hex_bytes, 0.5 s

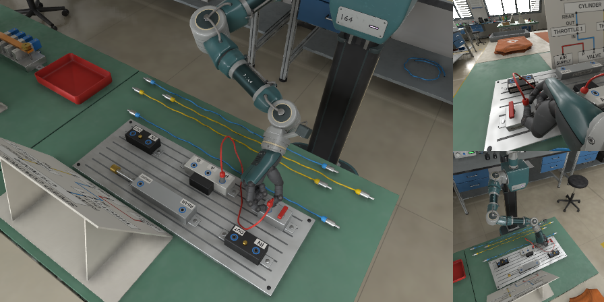R 119 738 470, 27 76 -59, -90 -2 -44, 2, tips 18 35 107, 18 58 108, 7 45 63, -10 43 56, -22 42 51. Base. Camera 782, 2 75 66, 100 -3 0

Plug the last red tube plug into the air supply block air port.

7B68037B9800800800F1F7D969E8E87AE93A8E5800800800800800800800800800800800800
